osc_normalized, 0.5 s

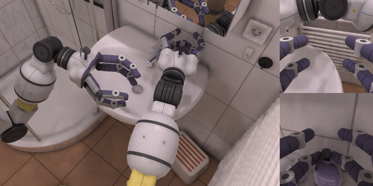R 901 487 157, 52 84 -17, 85 -52 0, 49, tips 29 -38 235, 29 37 235, -29 19 235, -29 -19 235. L 608 312 140, 78 -58 -22, -60 -80 1, 79, tips 29 53 234, 29 -52 235, -29 -52 235, -29 52 235. Camera 521 -192 888, 14 53 -84, 97 -24 1

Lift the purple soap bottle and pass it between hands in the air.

[-0.004, -0.003, 0.129, 0.000, 0.000, 0.000, 0.51, 0.000, 0.000, 0.000, 0.000, 0.000, 0.000, 0.000, 0.000, 0.000, 0.000, 0.000, 0.000, 0.000, 0.000, 0.000, 0.000, 0.000, 0.000, 0.21, 0.000, 0.000, 0.000, 0.000, 0.000, 0.000, 0.000, 0.000, 0.000, 0.000, 0.000, 0.000]
